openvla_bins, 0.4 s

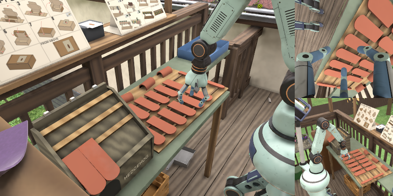R 197 6 1000, -6 78 62, -76 -44 48, 77, tips 0 -46 147, 41 23 147, -40 23 146. Base. Camera 728, -4 -82 -57

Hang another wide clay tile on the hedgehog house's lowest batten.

168 112 193 123 134 123 138 128 128 128 128 128 128 128 128 128 128 128 128
